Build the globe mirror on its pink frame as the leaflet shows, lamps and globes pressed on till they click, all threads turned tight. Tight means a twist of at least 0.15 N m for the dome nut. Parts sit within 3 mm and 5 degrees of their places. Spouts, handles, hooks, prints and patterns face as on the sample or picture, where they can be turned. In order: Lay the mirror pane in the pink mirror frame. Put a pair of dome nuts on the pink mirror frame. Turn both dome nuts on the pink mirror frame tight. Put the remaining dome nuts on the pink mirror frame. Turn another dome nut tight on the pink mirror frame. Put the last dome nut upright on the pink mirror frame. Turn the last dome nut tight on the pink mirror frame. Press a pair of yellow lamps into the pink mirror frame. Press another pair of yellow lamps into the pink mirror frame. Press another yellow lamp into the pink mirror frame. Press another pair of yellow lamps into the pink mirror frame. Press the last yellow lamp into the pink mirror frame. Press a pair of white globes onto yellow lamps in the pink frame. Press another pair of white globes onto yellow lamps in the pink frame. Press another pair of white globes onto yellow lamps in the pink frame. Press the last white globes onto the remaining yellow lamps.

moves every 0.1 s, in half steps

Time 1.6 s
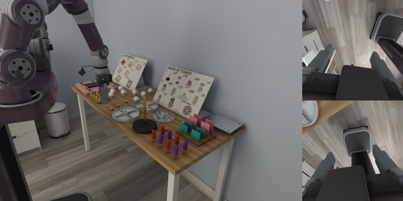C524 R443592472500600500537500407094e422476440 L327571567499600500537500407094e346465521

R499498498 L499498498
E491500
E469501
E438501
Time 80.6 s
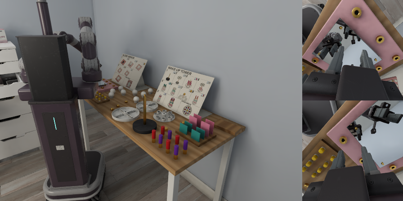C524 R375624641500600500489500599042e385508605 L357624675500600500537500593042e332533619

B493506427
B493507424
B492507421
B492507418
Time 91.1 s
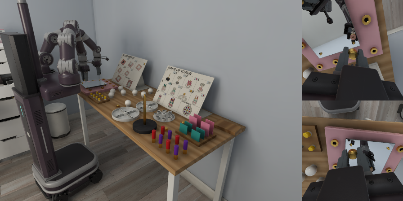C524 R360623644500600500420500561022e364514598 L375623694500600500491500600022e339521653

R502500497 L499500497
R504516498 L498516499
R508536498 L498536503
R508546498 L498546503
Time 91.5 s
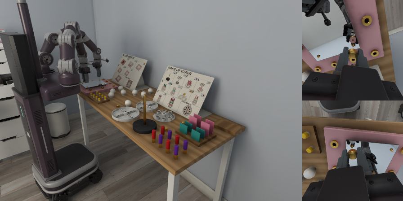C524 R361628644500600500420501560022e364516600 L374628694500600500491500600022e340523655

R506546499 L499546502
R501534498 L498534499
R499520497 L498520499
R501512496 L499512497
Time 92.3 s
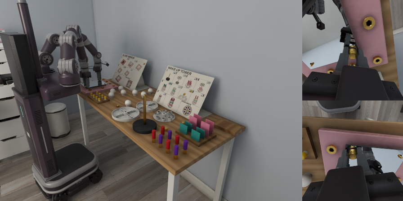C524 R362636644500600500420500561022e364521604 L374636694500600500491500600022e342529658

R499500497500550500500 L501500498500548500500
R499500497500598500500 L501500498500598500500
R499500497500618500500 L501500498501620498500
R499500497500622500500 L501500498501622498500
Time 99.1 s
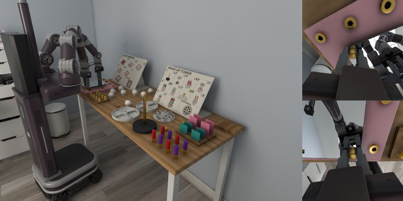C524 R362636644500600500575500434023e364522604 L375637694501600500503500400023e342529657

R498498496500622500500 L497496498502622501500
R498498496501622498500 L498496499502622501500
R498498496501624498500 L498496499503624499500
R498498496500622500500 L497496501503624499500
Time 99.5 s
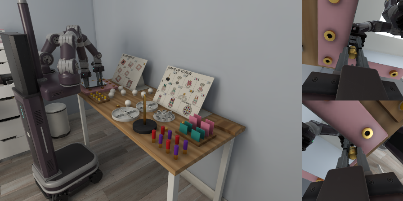C524 R362636644501600500485500401023e364522604 L374637694500600500417500444023e342529657

R497498498502624501500 L497496501501624498500
R497498498502622501500 L497496501501622498500
R497498498502622501500 L497496501503622499500
R497498498501614498500 L500496500503616499500
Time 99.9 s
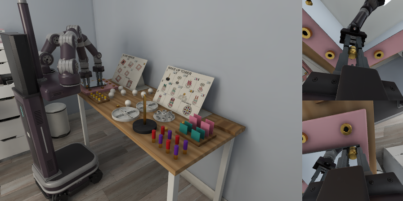C524 R362637644500600500414500450023e364522604 L374637694500600500405500530023e342529657

R498496499501574498500 L500496500501574498500
R498496499500528500500 L500496500501528498500
hold
hold
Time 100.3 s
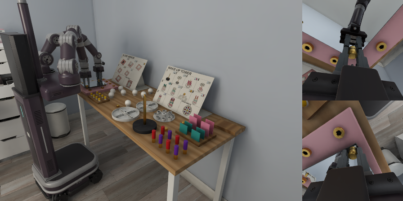C524 R362637644500600499405500470023e364522604 L374637694500600500414500550023e342529657

R498496499502450501510 L500496500500448500510
R498496499500400500500 L500496500500398500500
R498498499500378500500 L498496499500378500500
R499500497500378500500 L499498497500378500500
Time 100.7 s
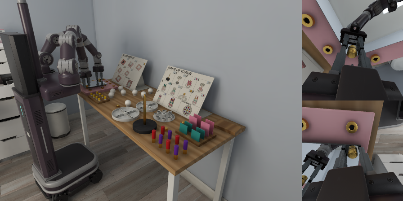C524 R361636644501600500436501423033e364522604 L374636694500600500400500495033e342529657

R501500496499376502500 L499498497500378500500
R499498497499376502500 L501498498500376500500
R501498498500378500500 L501498498500376500500
R501498498500376500500 L499498497499376502500
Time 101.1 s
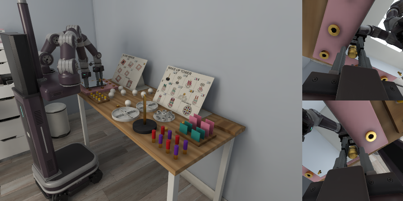C524 R362636644500600500531500405033e364522604 L374637694500600500451501413033e342529657

R499498497500376500500 L499498497499378502500
R499498497500378500500 L501498498500378500500
R499500497500378500500 L499498497500378500500
R499500497500378500500 L499498497498376499500
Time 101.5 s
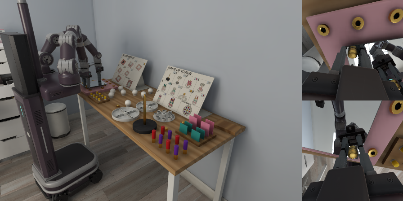C524 R362636644500600500594500465033e364522604 L374637694500600500538500407033e342529657

R501498498498378499500 L499498497498376499500
R501498498498378499500 L498498499499378502500
R498498499500376500500 L498498499499378502500
R499498497500378500500 L501498498500378500500
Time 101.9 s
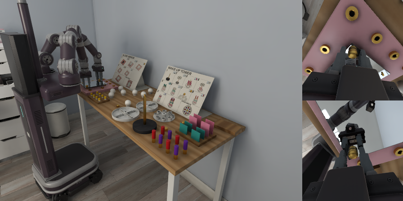C524 R362636644500600500586500551033e364522604 L374637694500600500596500471033e342529658

R499498497500376500500 L501498498500376500500
R499498497500376500500 L499498497500378500500
R501498498500378500500 L499498497500378500500
R501498498500376500500 L499498497500376500500
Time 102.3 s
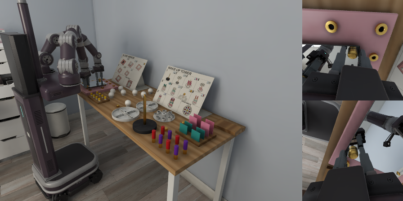C524 R362636644500600500514500599033e364522604 L374637694500600500582500557033e342529657

R501498498500378500500 L501498498500378500500
R499498497500378500500 L501498498500376500500
R498498499500378500500 L499498497500378500500
R498498499500392500467 L499498497500394500467
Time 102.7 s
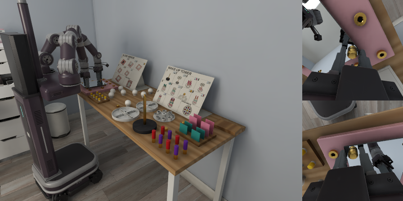C524 R362636644500600500432500573032e364522604 L374637694500600500508500600032e342529657

R501500498500476500500 L499498497500476500500
R501500498500566500500 L501496498500566500500
R501500498500614500500 L501496498500614500500
R501500498501626498500 L501496498501624498500
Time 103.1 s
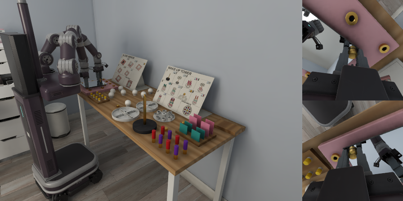C524 R361636644500600500459500591022e364522604 L374637694500600500541500591023e342529657

R501498498501626498500 L499496497501624498500
R501498498501626498500 L499496497501624498500
R501498496502622501500 L499496497502622501500
R501498496503622499500 L499496497503622499500
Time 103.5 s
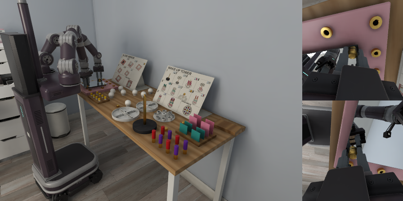C524 R361636644500600500546500589022e364522604 L374637694500600500597500525023e342529658

R501498496501624498500 L499496497501624498500
R501498496500624500500 L499496497500624500500
R501498496500624500500 L499496497500622500500
R501498496500624500500 L498496496501622498500
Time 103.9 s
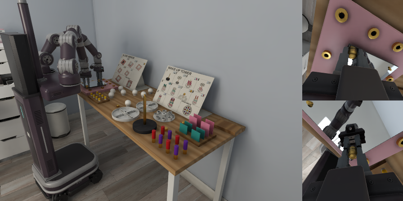C524 R362636645500600500600500507022e364522604 L375637694500600500573500432023e342529658

R499498494500624500500 L498496496501624498500
R499498494500622500500 L497496498502624501500
R499498494500624500500 L497496498502624501500
R499498494500622500500 L497496498503622499500
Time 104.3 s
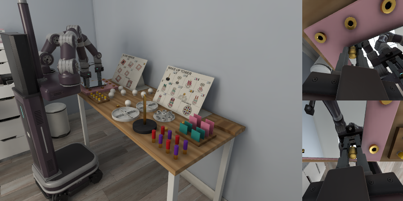C524 R362636644500600500568500427022e364522604 L375637694501600499492500400023e342529658

R498498496500624500500 L498496499503624499500
R498498496500624500500 L498496499503624499500
R498498496500624500500 L498496499503624499500
R498498496500624500500 L498496499503624499500
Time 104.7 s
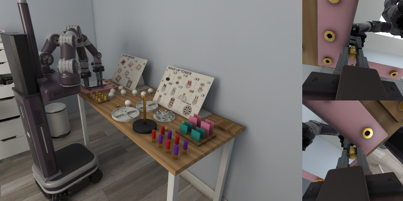C524 R362636644500600500485500401022e364522604 L374637694500600499417500444022e342529658

R498498496500624500500 L498496499503624499500
R497498498501622498500 L498496499503622499500
R497498498501622498500 L498496499501622498500
R497498498503614499500 L498496499501614498500
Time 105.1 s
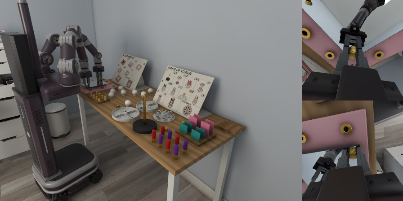C524 R362636644500600499414500449022e364522604 L374637694500600500404500529022e342529657

R498498499502574501500 L500496500501574498500
R498498499500528500500 L500496500501528498500
hold
hold
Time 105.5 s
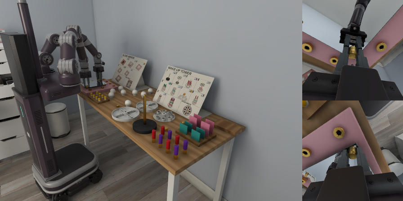C524 R362636644500600499405500470022e364522604 L374637694500600500413500550022e342530657

R498498499500450500511 L500496500501450498511
R498498499500400500500 L500496500500400500500
R498498499500378500500 L498498499498378499500
R499498497500378500500 L499498497500378500500
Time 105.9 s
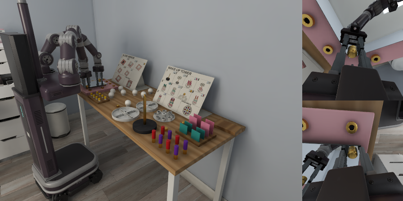C524 R361636644501600500445500416033e364522604 L374637694501600500401501484033e342529658

R499498497499376502500 L499498497500376500500
R501498496499378502500 L499498497499378502500
R501498498500376500500 L499498497499376502500
R501498498500378500500 L501498498500378500500
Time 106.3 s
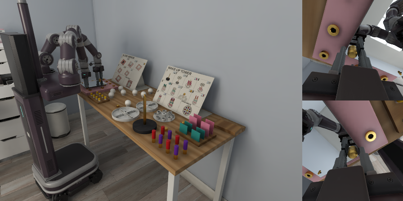C524 R362636644501600500531500405033e364522604 L374637694500600500450500413033e342529658

R499498497500376500500 L501498498500376500500
R499500497500376500500 L499498497500376500500
R499500497500378500500 L499498497500378500500
R501498498500378500500 L499498497498378499500
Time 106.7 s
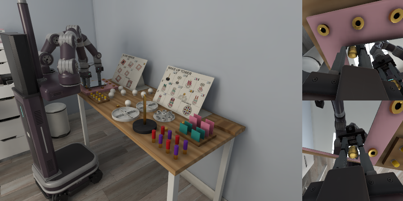C524 R362636644500600500594500465033e364522604 L374637694500600501537500407033e342529657

R501498498498378499500 L499496497497378501500
R501498498498378499500 L499496497499378502500
R499498497500376500500 L501498498500376500500
R499498497500378500500 L501498498500378500500
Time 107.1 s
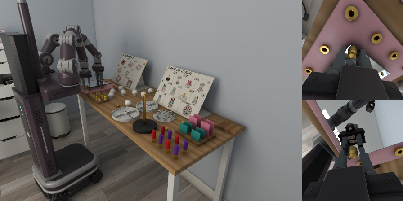C524 R362636644500600500586500551033e364522604 L374637694500600500596500471033e342529657

R499498497500378500500 L499498497500378500500
R500498500500376500500 L498498499500376500500
R501498498500376500500 L499498497500376500500
R499498497498376499500 L501498498498376499500
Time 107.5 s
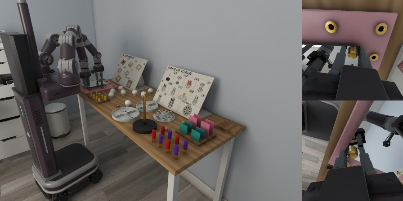C524 R362636644500600500514500599033e364522604 L374637694500600500583500556033e342529657

R499498497500378500500 L501498498498376499500
R498500499500378500500 L498498499500376500500
R501500498500378500500 L499498497499378502500
R499498497500392500467 L499498497499394502467
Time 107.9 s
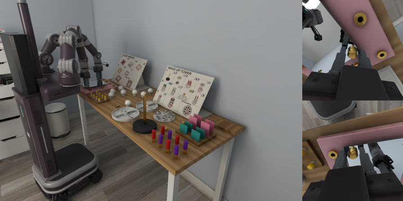C524 R362636644500600500432500574033e364522604 L374637694500600500508500600033e342529658

R499498497500476500500 L501498498500478500500
R499498497500568500500 L499498497501568498500
R499498497500614500500 L501498498501614498500
R499498497500624500500 L501498498503624499500
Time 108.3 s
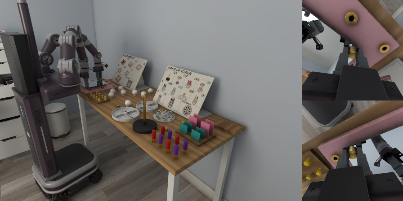C524 R362636644500600500461500592023e364522604 L374637694500600499542500591023e342529658

R499498497501624498500 L499498497503624499500
R499498497501622498500 L499498497501622498500
R499498497500624500500 L499498497501622498500
R499498497502624501500 L499498497501624498500
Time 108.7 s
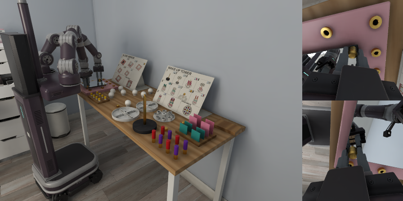C524 R362636644500600500558500582023e364522604 L374637694500600500599500513023e342529658

R499498497502624501500 L499498497501624498500
R501498496500622500500 L499498497501622498500
R501498496500624500500 L499498497501624498500
R501498496501622498500 L499496497501624498500
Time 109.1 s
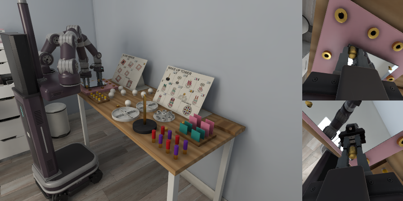C524 R362637644500600500600500507023e364522604 L375637694501600500572500431023e342529657

R501498496501622498500 L497496498502622501500
R498498496500624500500 L497496498502624501500
R498496496500624500500 L497496498502622501500
R498496496500624500500 L497496498503622499500
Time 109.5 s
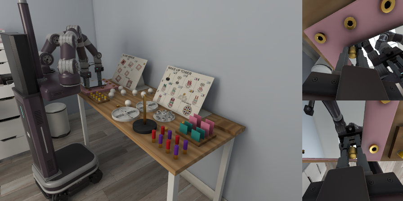C524 R362637644500600500567500426023e364522604 L375637694500600500491500400023e342529657

R498496496500622500500 L498496499503622499500
R499496497500618500500 L498496499502620501500
R499498497500486500500 L499498497500484500500
hold
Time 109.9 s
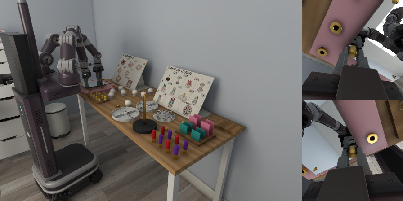C524 R361636644500600500543500410022e364522604 L374637694501600500463500407023e342529657

hold
R501498498500498500500
hold
R501498498500504500500
R501498498500542500500
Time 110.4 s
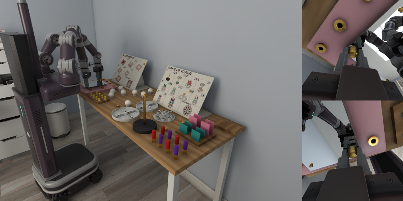C524 R361636644500600500542500409022e364522604 L374637694501600500466500406023e342529657

R501498498500588500500
R499498497501614498500
R499498497500472500500
hold
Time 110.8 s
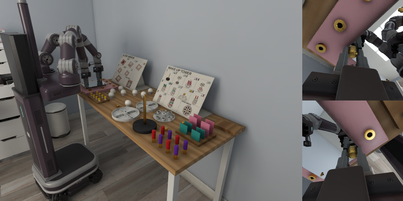C524 R361636644500600499525499403023e364522604 L374637694501600500466500406023e342529657

hold
hold
hold
R501498498500528500500 L499498497500528500500
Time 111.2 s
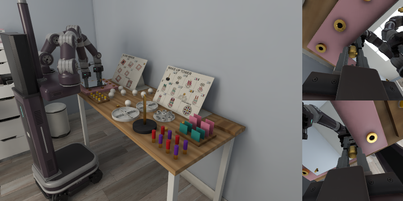C524 R361636644500600499527499404022e364522604 L374637694501600500465500406023e342529657

R501498498500556500500 L499498497500556500500
R499498497501570498500 L499498497502570501500
R499498497501570498500 L499498497503570499500
R499498497500570500500 L499498497501568498500
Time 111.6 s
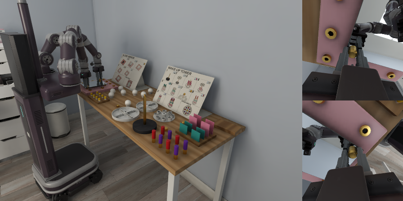C524 R361636644500600499479499402023e364522604 L374637694501600501425501434022e342529657

R499498497500566500500 L499498497500564500500
R499498497500542500500 L499498497500542500500
hold
R501498496500504500500
